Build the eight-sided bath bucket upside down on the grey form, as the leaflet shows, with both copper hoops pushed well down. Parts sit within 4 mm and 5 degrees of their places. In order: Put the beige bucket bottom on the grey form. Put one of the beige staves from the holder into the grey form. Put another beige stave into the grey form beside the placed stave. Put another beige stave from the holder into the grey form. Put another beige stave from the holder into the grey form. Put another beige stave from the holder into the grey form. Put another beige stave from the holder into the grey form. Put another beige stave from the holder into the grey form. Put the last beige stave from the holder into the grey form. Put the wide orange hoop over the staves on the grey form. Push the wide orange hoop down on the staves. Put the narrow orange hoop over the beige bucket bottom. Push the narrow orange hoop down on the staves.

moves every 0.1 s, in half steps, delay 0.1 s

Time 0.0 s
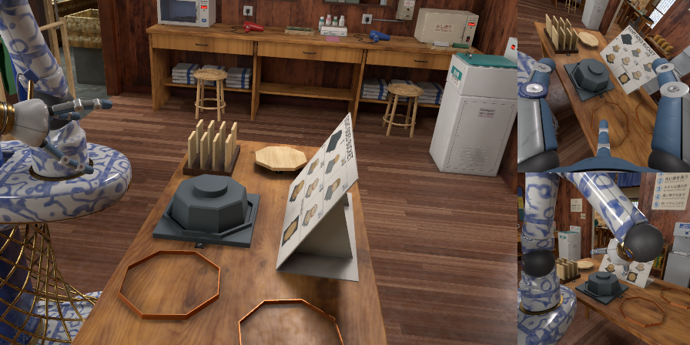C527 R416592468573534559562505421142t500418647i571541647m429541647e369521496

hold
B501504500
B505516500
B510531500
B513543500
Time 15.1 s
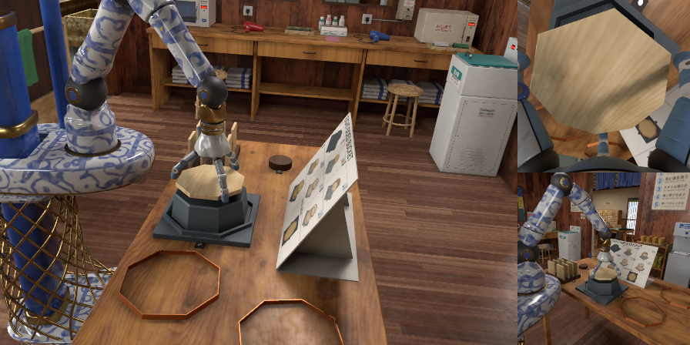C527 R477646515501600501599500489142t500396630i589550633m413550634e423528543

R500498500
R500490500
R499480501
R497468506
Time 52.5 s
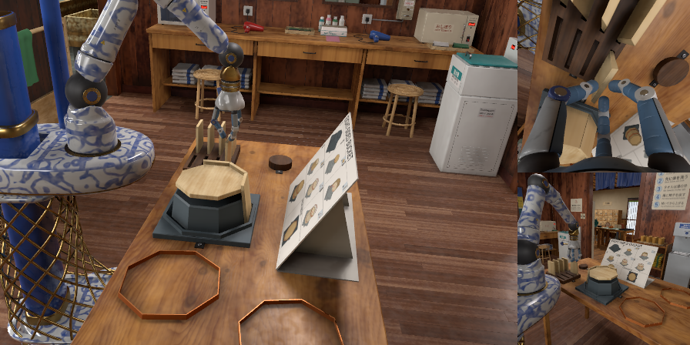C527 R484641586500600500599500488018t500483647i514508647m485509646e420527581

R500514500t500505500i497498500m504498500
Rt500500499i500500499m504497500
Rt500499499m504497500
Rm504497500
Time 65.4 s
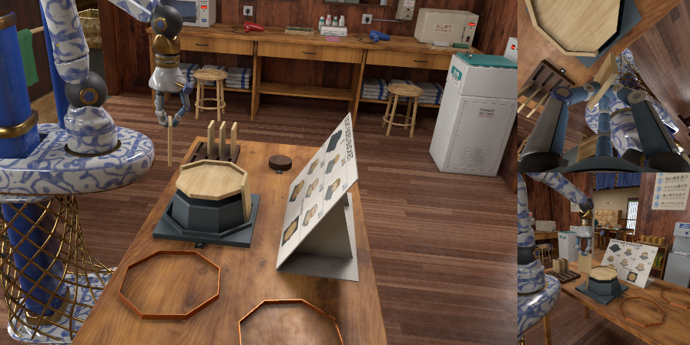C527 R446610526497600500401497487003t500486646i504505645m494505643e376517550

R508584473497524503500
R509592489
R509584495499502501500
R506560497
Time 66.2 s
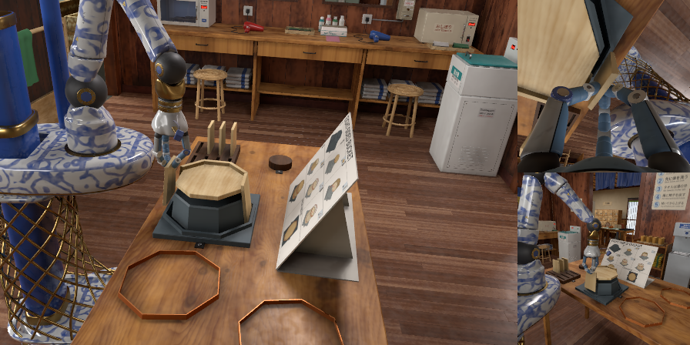C527 R448634519494600500401494512003t500486646i504505645m494505643e404518560

hold
hold
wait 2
R499504499499500496500
R497512500499498490500
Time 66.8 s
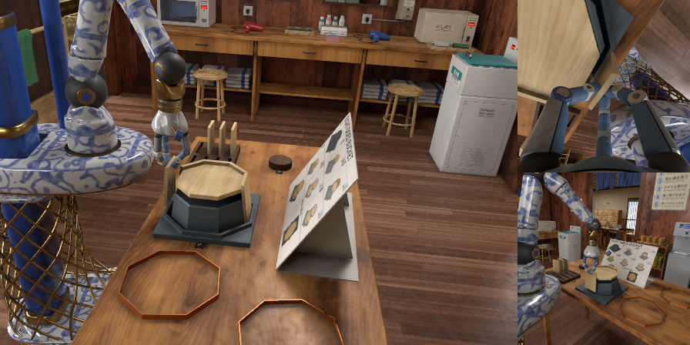C527 R448634519495600500401495511003t500486646i504505645m494505643e404518560

R493520498501496483500
R493524498501496480500
R493524498499498484500
R497522500499498490500
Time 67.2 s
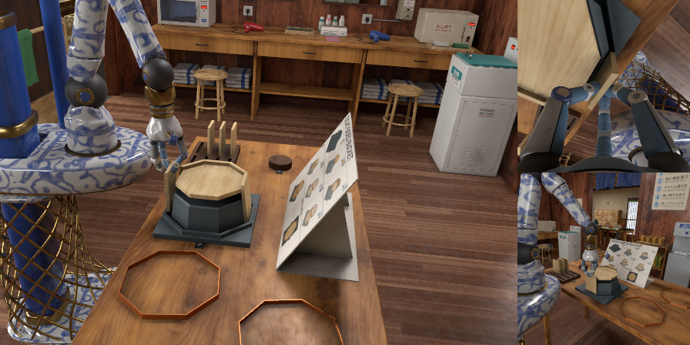C527 R447638518506600500401506509003t500486646i504505645m494505643e401518558

R499516501
R497508500
R499502499
hold
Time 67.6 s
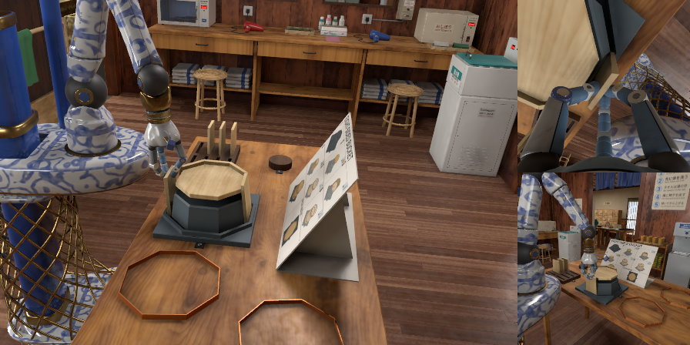C527 R446641518509600500401509508003t500486646i504505645m494505643e402518557

hold
R500500500t500513494i486490490m513492492
Rt500501500i499500500m501500500
Rt500499500i501500500m499500500
Rt500499499i501501499m499501499
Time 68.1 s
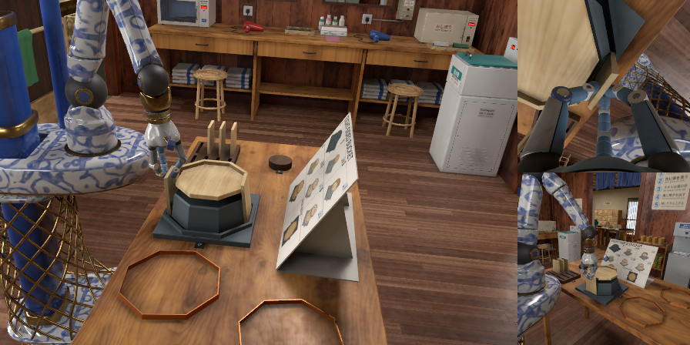C527 R446641518509600500401509508005t500485647i504506645m493505644e402518557

Rt500499499i501500499m499500499
Rt500498499i502501499m498501499
Ri502501500m499501500
Rt500498500
R503496500t500499500i505502501m498501501
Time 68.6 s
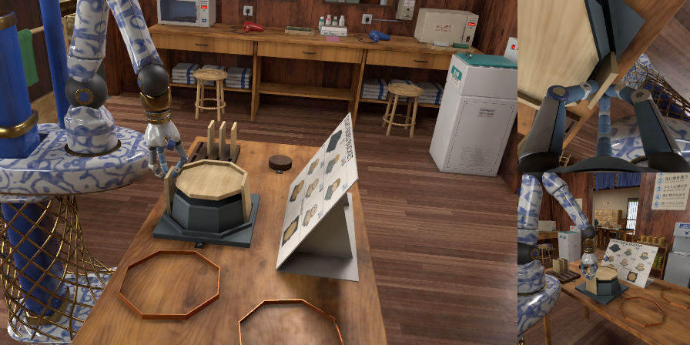C527 R446641518509600500401509508011t500482646i507507645m491507643e402518557

R508490500t500501501i507502501m496501502
R514488498i507501501m495501502
R520492498t500501501m496501502
R520496498m497501501
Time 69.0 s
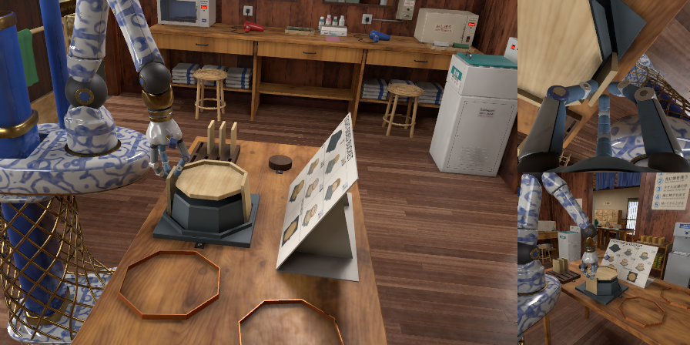C527 R448640518509600499401509508017t500482646i513509646m487508645e402518558

R519498497m498501501
R513494499t500499500
R506486500
R502478511500490500500
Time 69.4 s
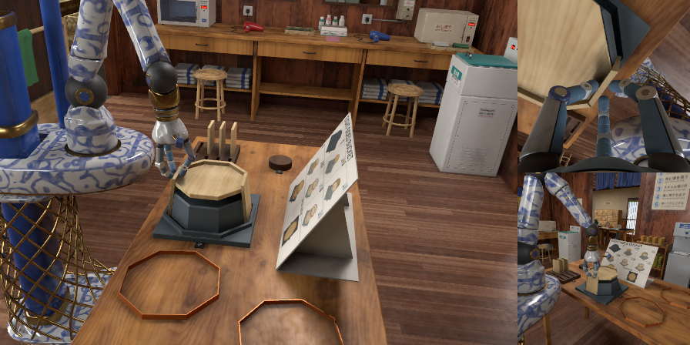C527 R452639518509600500401509508020t500482647i515509646m485509646e405519558

R504472529500474500500i501500500
R510476556499448501500t500499499i502501500m498501500
R512488584499424501500
R517498601499408501500t500499500
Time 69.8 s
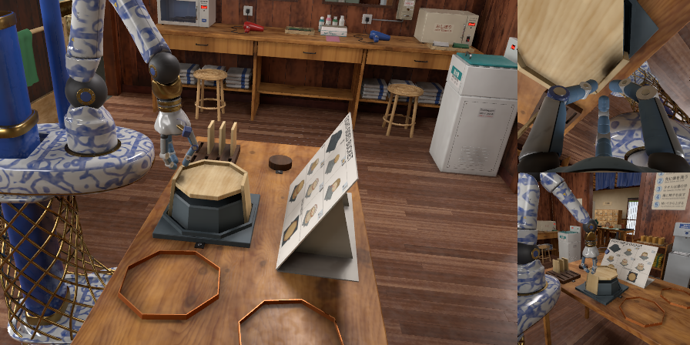C527 R453634524509600501401509488021t500481647i516509646m484509646e397517558

R518500606500402503500
R518500608500400503500
R518500611500398503500
R518502611499398501500
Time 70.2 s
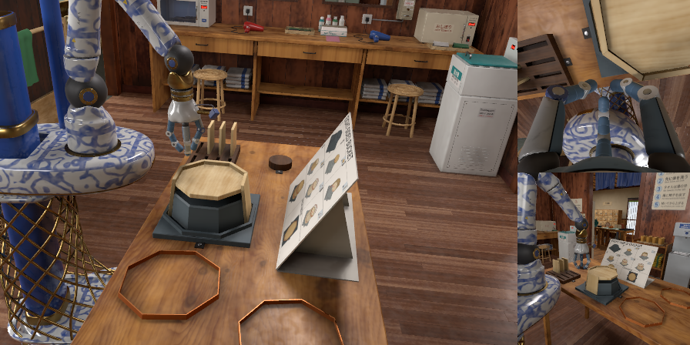C527 R457634546505600504432506427024t500480647i517510646m483510646e395517560

R518502611500400500500
R518502611500400500500
R518500611500398500500
R518502611499398499500
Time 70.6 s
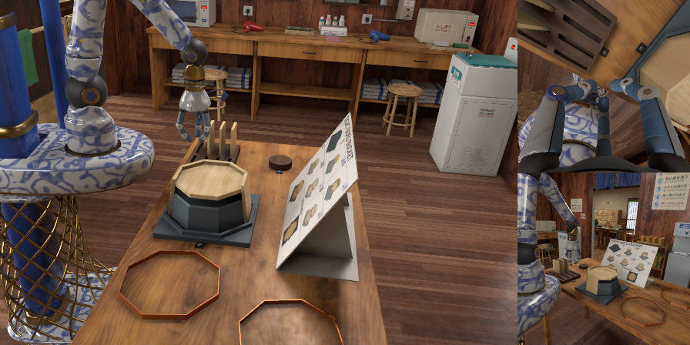C527 R461634570500600504499504400024t500480647i517510646m483510646e399517565

R518502611499398499500
R519502610499400499500
R520500611500400497500
R516502607501404499500
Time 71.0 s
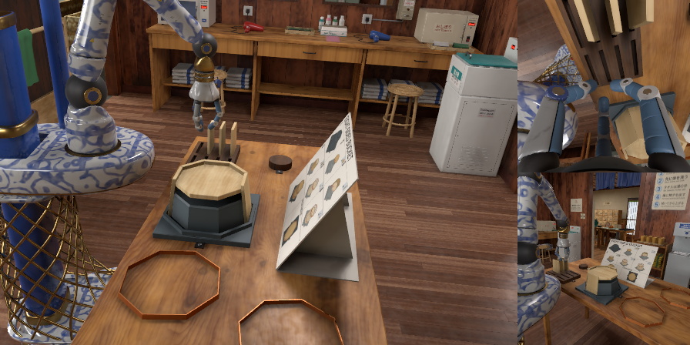C527 R464635593499600501567502426024t500480647i517510646m483510646e405520573

R515506597501412499500
R511510574500432497500
R506510546501458499500
R503508521501482499500
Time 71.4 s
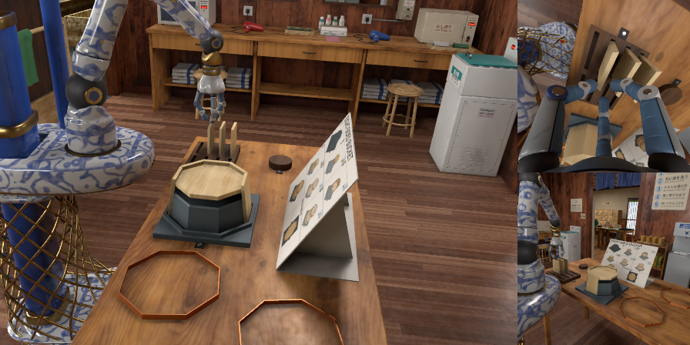C527 R468636613499600499598501480024t500480647i517510646m483510646e411523581

R503504506501494499500
hold
hold
hold
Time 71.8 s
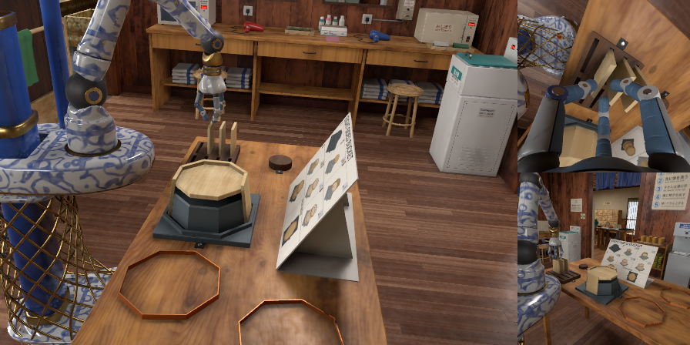C527 R468637616500600500599500489024t500480647i517510646m483510646e412524583

hold
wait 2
R500506500
R500512500
R500518500e505506514
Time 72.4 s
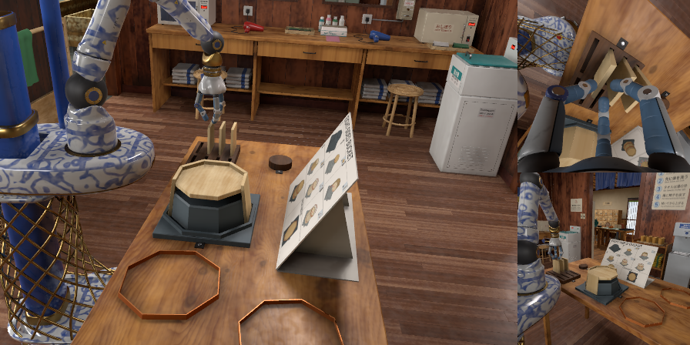C527 R468638616500600500599500489024t500480647i517510646m483510646e413524583

R499524501t500503500i498499500m502499500
R499524501t500505500i496498500m504498500
R500520500t500505500
R499514499t500505500i496498500m504497500
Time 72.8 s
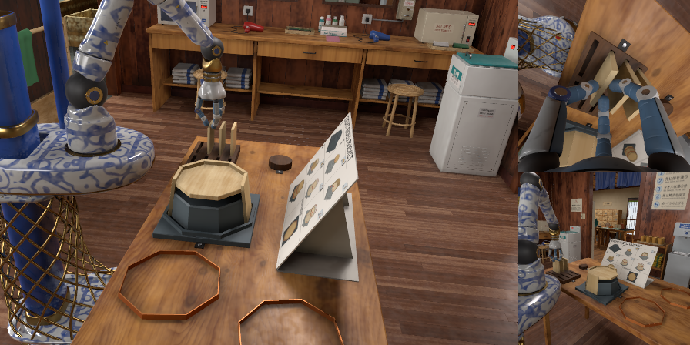C527 R468643616500600500599500489018t500484647i515509646m485509647e414525585

R500508500t500505500i496498500m504497500
Rt500500499i501500500m504497500
Rm505497500
Rt500499499m505496499
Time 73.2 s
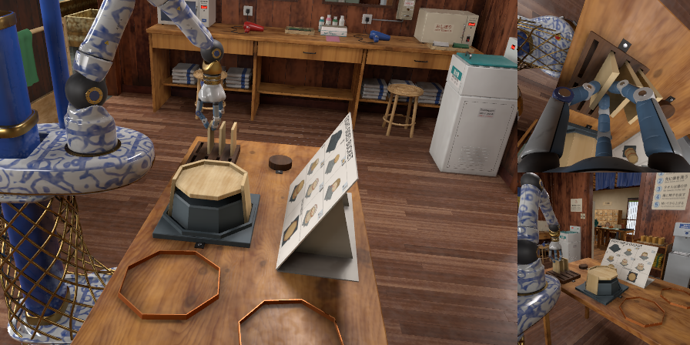C527 R468644616500600500599500489014t500485647i513508647m488508647e415526586

Rt500505498i495497498m505496497
Rt500515493i483490490m515490489
Rt500524487i473485481m524485480
Rt500525485i476484481m525482478
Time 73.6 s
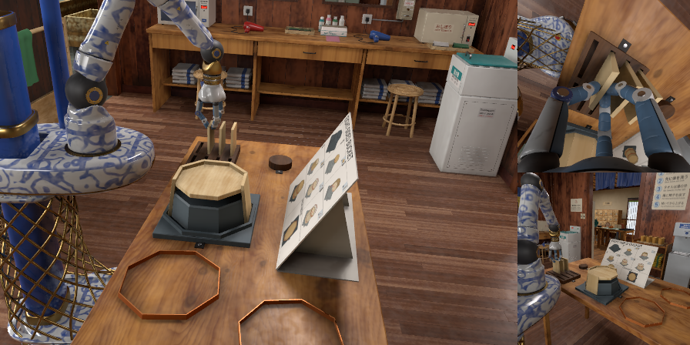C527 R468644616500600500599500489005t500486646i507506644m495506645e415526586

R500490500t500525485i480484484m522482480
R500476500i478485481
R499450499
R499422499t500523485m524483478
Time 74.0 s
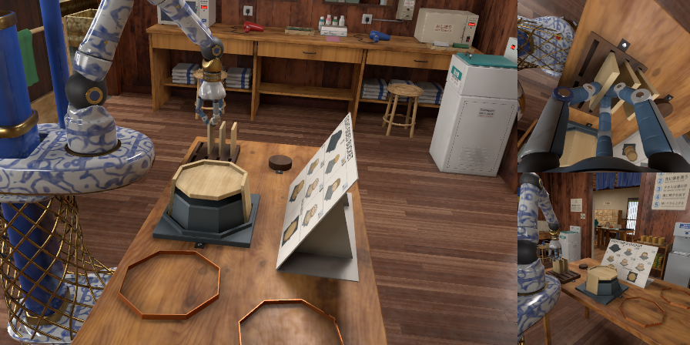C527 R468641616500600500599500489003t500487646i506506643m495506644e414525585

R500396497499502501500
R499386490499506501500
R495402464500520500500
R490430433500536500500
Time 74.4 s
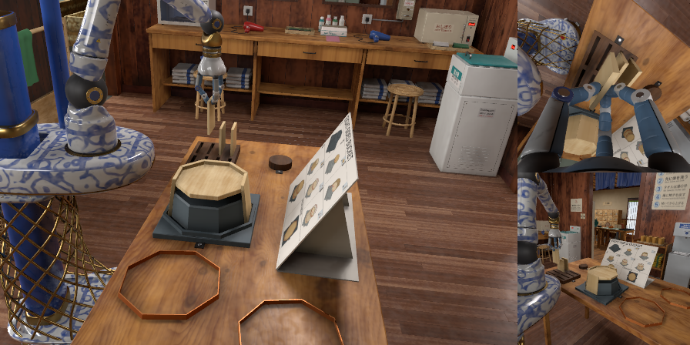C527 R468619614500600500599500485003t500487646i505506643m495506644e406521578

R488462400499554501500
R486486380499568501500
R482494370497574500500
R481494366497576500500
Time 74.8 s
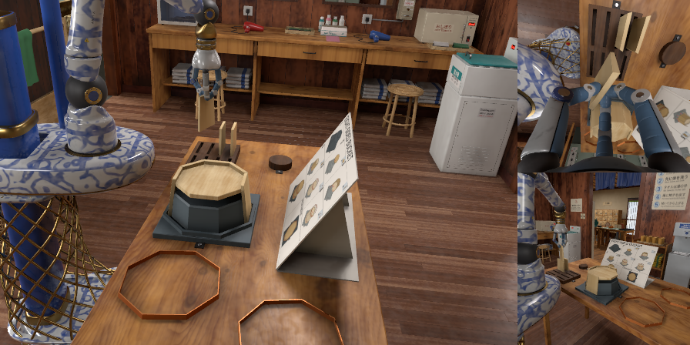C527 R465612593500600500584500446003t500487645i505506643m495506644e396517567

R482496368497576500500
R485496368497576500500
R483496369497576500500
R482496368497576500500
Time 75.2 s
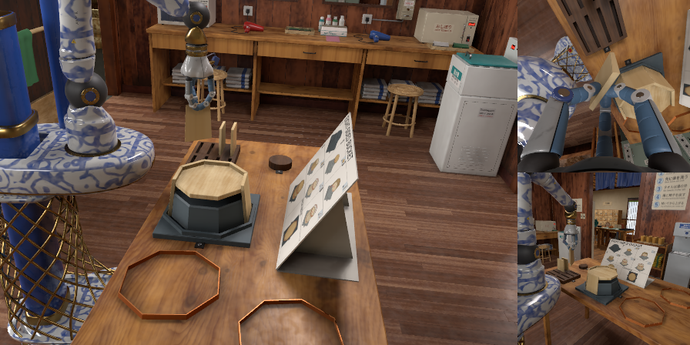C527 R461611565501600499543499410003t500487645i505506643m495506644e386516558

R482496368497574500500
R485496368496574501500
R483496366496576501500
R483496366496576501500
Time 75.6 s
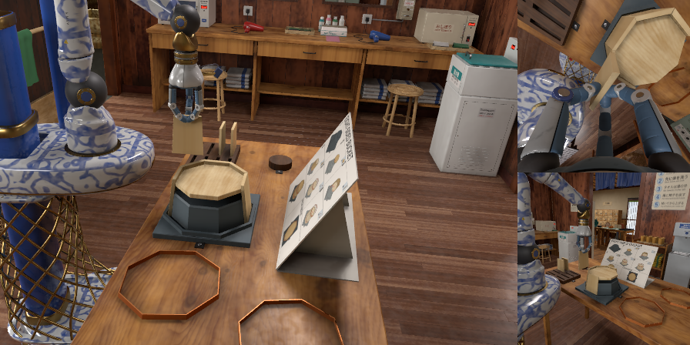C527 R457610537500600498490498401003t500487645i505506643m495506644e383516556

R483494366496576501500
R486498369497574503500
R488508381497568503500
R490524398496558501500
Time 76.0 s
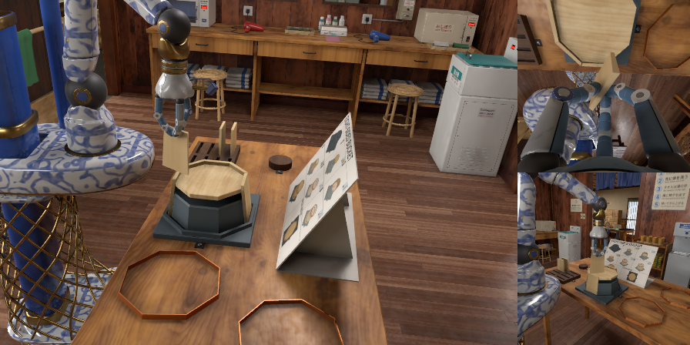C527 R453609509497600499440497420003t500487645i505506643m495506644e392516556

R497556435496538501500e577516498
R503584468496520501500
R509594492496508501500
R507588499
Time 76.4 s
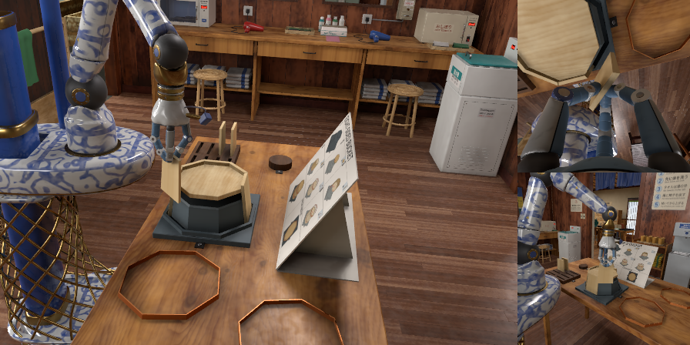C527 R453622497496600498422495438003t500487645i505506643m495506644e408520555

R504562502497500500500
R501534501
R499512501
R500504500
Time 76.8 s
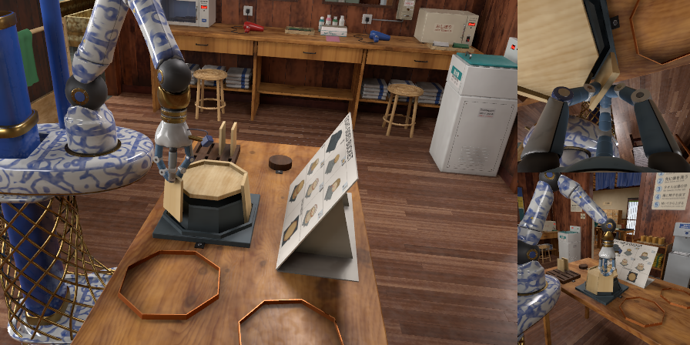C527 R453633498495600497422494438003t500487645i505506643m495506644e417523554

hold
hold
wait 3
R499504501503500497500
R497512500505500493500
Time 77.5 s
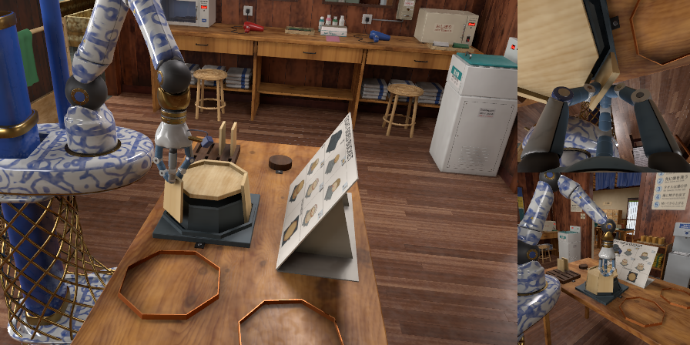C527 R454634498496600497422495438003t500487645i505506643m495506644e417523554

R496520498508500488500
R494526497509498483500
R493524498509498486500
R496520498505500490500
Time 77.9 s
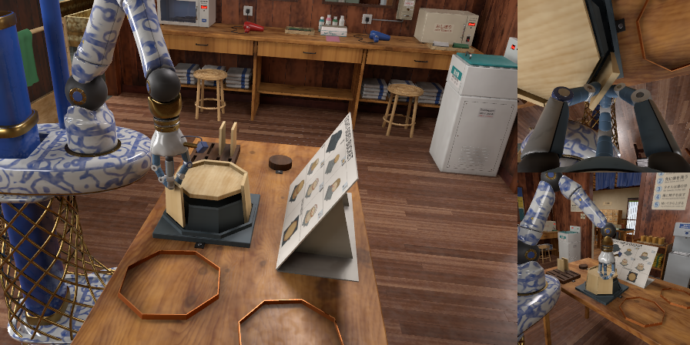C527 R453639498505600502422505438003t500487645i505506643m495506644e417523550

R500514500
R499510499501500499500
hold
hold
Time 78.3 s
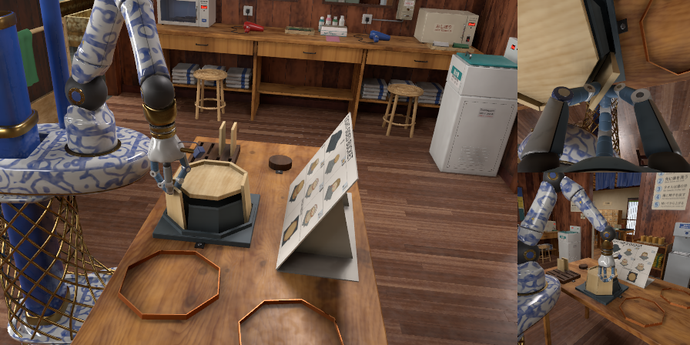C527 R452642497508600504422509438003t500487645i505506643m495506644e418524548

Rt500523486
hold
Rt500518490i483488487m519486485
Rt500506497i494496496m507495496
Rt500499500i501500500m499500500
Rt500499500i501501500m499501500
Rt500499499i501501499m499501499
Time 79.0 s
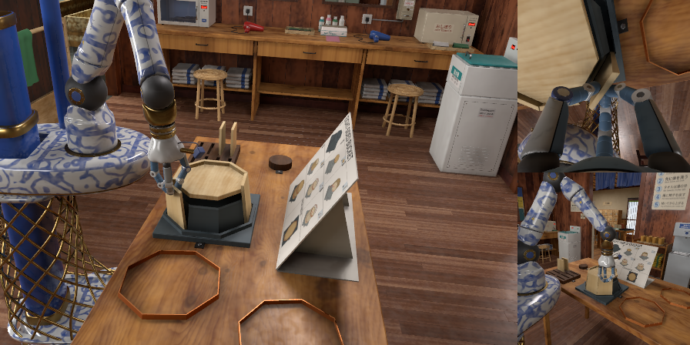C527 R452641497508600504422509438007t500485646i507507644m494507645e418524548

Rt500499499i501501499m499501499
Rt500498500i501500500m498500500
Rt500499500i501500500m499500500
R501498501m499500500
R504494504i504501502m495502501
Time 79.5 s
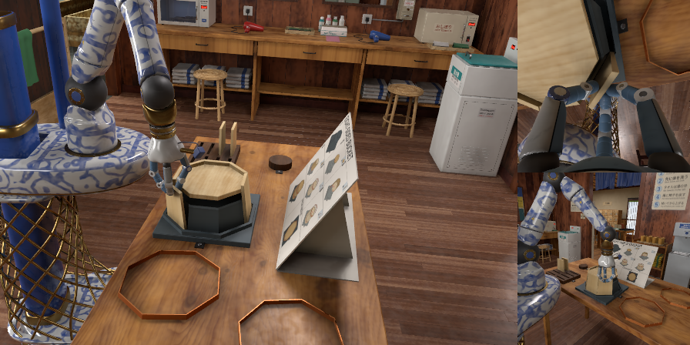C527 R452641497508600504422509438011t500483646i508508643m492508645e418524548

R508490506i505501502m494501501
R512490510t500499501i506501503m494501502
R514494512
R514498512
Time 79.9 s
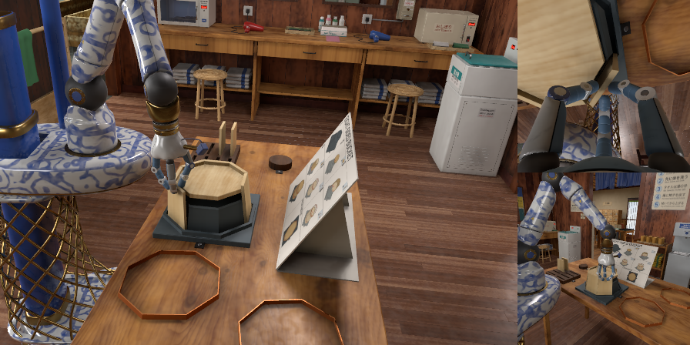C527 R454640499508600504422509438018t500482646i514509646m486509646e417524549

R514498509t500499500i502500500m499500500
R507490505i501500500m499500500
R503482506500498500500
R503474524500486500500
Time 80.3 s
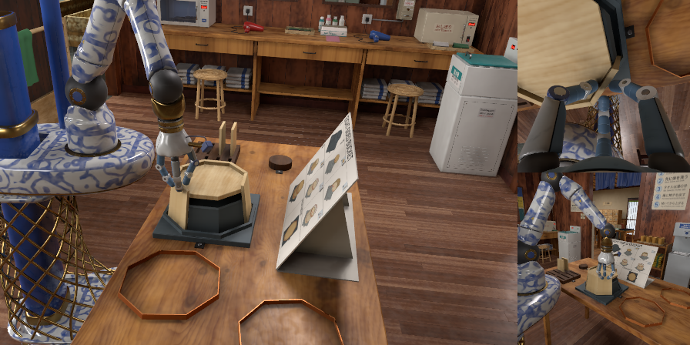C527 R457638501508600504422509438020t500481646i516509646m485509647e417524550

R508472550500470500500t500499500i502501500m498501500
R515482581499452501500
R521494609497436503500t500499500
R523500623497428503500
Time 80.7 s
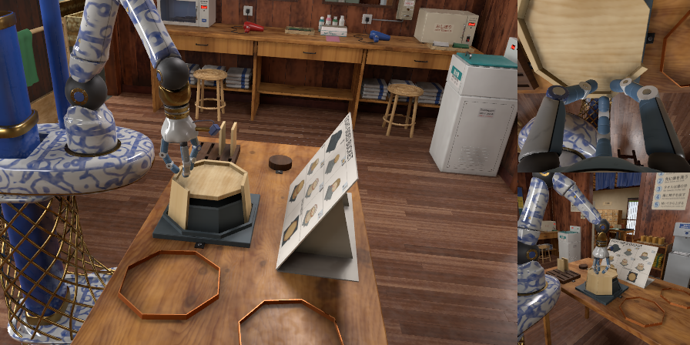C527 R459634514506600505442507419023t500481646i517510646m483510647e410520554

R523500628499424501500
R523500628499424501500
R524502627499424501500
R524502627500424500500
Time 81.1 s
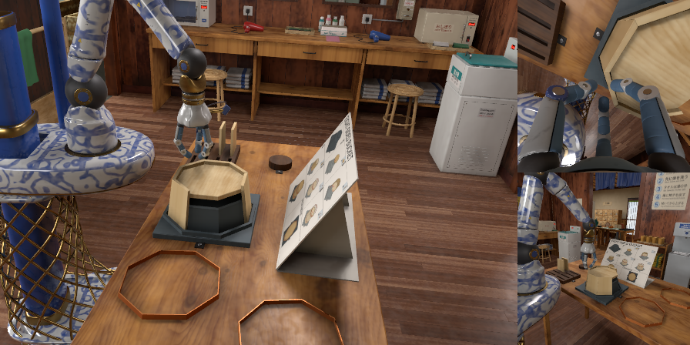C527 R464634541501600504493504400024t500480646i517510646m483510647e405519560

R524500627500424500500
R524500627500424500500
R523502628500424500500
R524502630499424499500
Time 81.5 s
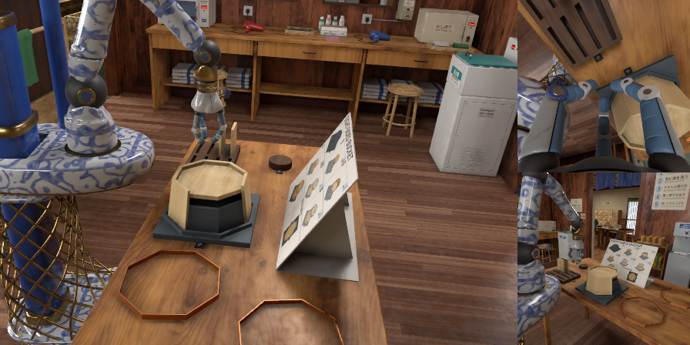C527 R469634568499600503547503412024t500480646i517510646m483510647e406519565

R524502630499424499500
R524500627500426497500
R524502627500426497500
R522504618501430499500
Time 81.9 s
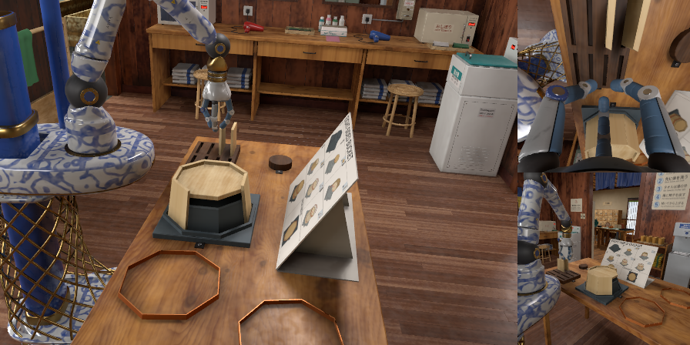C527 R474635595499600500587501451024t500480646i517510646m483510647e412522573

R519508604501438499500
R514510569501458499500
R507510534501478499500
R504506513
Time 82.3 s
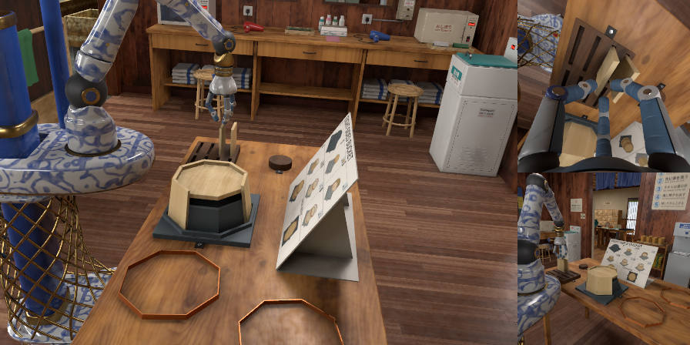C527 R477637614499600500599500487024t500480646i517510646m483510647e419526581

hold
hold
hold
hold
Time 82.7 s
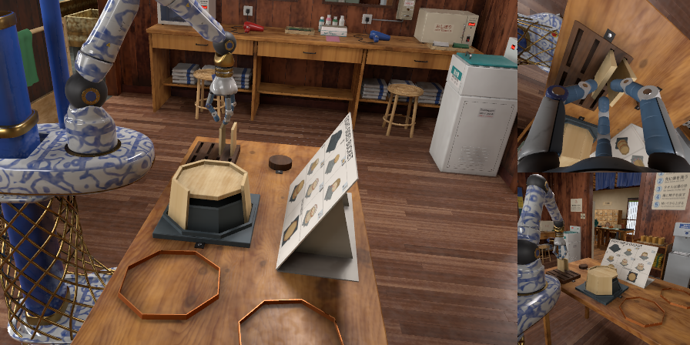C527 R478637615500600500599500489024t500480646i517510646m483510647e420527582

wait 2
R500504500
R500510500
R501518499
R501522499499500499500t500503500i498499500m502498500
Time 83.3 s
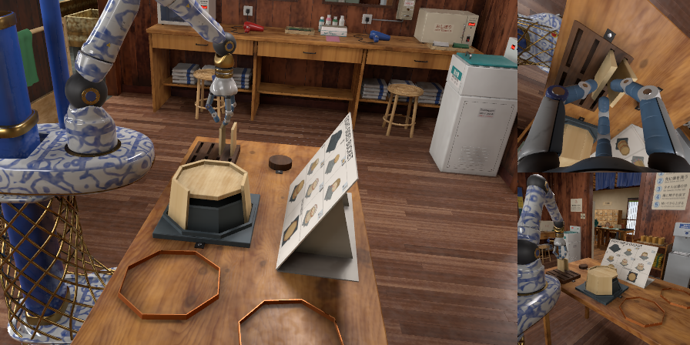C527 R478638615500600500599500489024t500480646i517510646m483510647e420527582

R500522500t500505500i496498500m504497500
R500520500m504497500
R500514500t500505500i496498500m505497500
R500508500t500505500i496498500m505497500
